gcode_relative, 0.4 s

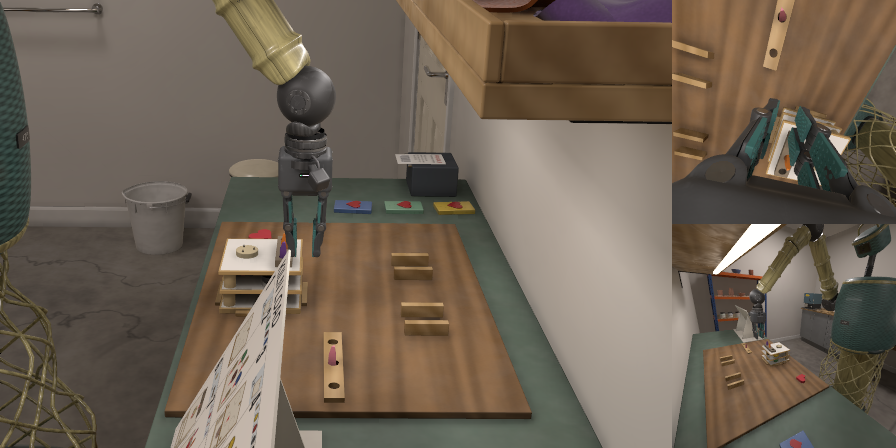R 706 -254 156, -1 0 -100, -100 2 1, 24. Base. Camera 703 -1417 660, 4 92 -38, 100 -4 2

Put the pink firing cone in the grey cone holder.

G91 G1 X27.1 Y-84.3 Z-28.0 A0.2 B-0.3 C0.5 S24.2
